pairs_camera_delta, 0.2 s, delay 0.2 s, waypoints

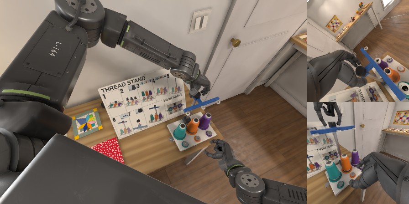R 230 186 579, -51 9 86, 62 -65 43, 24, tips 12 13 104, 12 64 105, 5 36 63, -8 34 55, -18 33 50. L 187 -34 595, -1 56 83, -94 28 -19, 42, tips 12 -12 104, 20 -66 106, 5 -67 105, -8 -33 55, -18 -32 50. Base. Head 23 56. Camera 743, 0 -56 -83

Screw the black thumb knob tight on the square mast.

R: position x=+0 y=+0 z=+0 rotation rx=+0.0 ry=+0.1 rz=+0.0 grip=-1 thumb thumb_x=+0 thumb_y=+1 thumb_z=+0 index index_x=+0 index_y=+0 index_z=+0 middle middle_x=+0 middle_y=+0 middle_z=+0 ring ring_x=+0 ring_y=+0 ring_z=+0 little little_x=+0 little_y=+0 little_z=+0 | L: position x=-1 y=-45 z=-68 rotation rx=-7.0 ry=-1.9 rz=-17.0 grip=+1 thumb thumb_x=+0 thumb_y=+0 thumb_z=+0 index index_x=+0 index_y=+0 index_z=+0 middle middle_x=+0 middle_y=+0 middle_z=+0 ring ring_x=+0 ring_y=+0 ring_z=+0 little little_x=+1 little_y=+0 little_z=-1 | base forward=+0 left=+0 turn_left=+0.0
